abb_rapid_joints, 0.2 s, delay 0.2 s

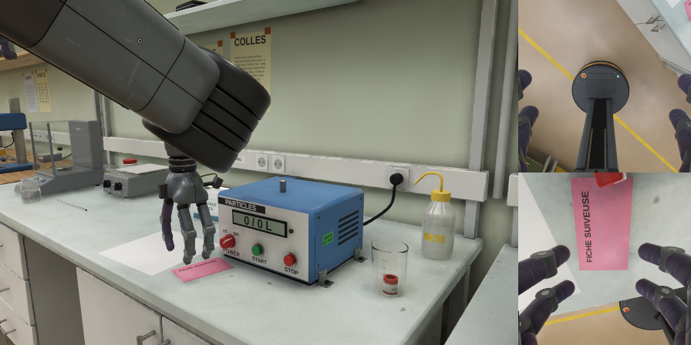R joints 43 43 -40 62 -125 86 -25, 686 -375 944, 0 0 -100, -86 -51 0, 72, tips 22 -45 176, 22 45 176, -22 46 176, -22 -45 176. L joints 112 26 -93 89 -71 97 -27, 533 -28 1360, 0 0 -100, 0 -100 0, 151, tips 22 88 176, 22 -88 176, -22 -88 176, -22 88 176. Torso joints 831. Camera -144 -481 1270, 98 -7 -19, -8 -100 -2
T_ROB_R: MoveAbsJ [42.9,42.9,-40.0,62.1,-124.6,85.8,-25.1], vmax, fine, tool0;
T_ROB_R: g_MoveTo 71.7;
T_ROB_R: Set_thumb [22.1,-45.5,175.6];
T_ROB_R: Set_index [22.1,45.4,175.8];
T_ROB_R: Set_middle [-22.1,45.5,175.9];
T_ROB_R: Set_ring [-22.1,-45.4,176.2];
T_ROB_L: MoveAbsJ [111.6,26.5,-92.8,88.7,-70.8,97.2,-27.0], vmax, fine, tool0;
T_ROB_L: g_MoveTo 151.3;
T_ROB_L: Set_thumb [22.1,87.6,175.9];
T_ROB_L: Set_index [22.1,-87.6,175.9];
T_ROB_L: Set_middle [-22.1,-87.6,175.9];
T_ROB_L: Set_ring [-22.1,87.7,175.9];
Set_torso [831.3];

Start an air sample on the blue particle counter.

T_ROB_R: MoveAbsJ [42.2,40.8,-41.0,57.6,-125.4,82.1,-26.2], vmax, fine, tool0;
T_ROB_R: g_MoveTo 72.3;
T_ROB_R: Set_thumb [22.1,-46.4,175.5];
T_ROB_R: Set_index [22.1,45.9,175.9];
T_ROB_R: Set_middle [-22.1,45.6,175.8];
T_ROB_R: Set_ring [-22.1,-45.6,176.1];
T_ROB_L: MoveAbsJ [111.6,26.5,-92.8,88.8,-70.8,97.2,-27.0], vmax, fine, tool0;
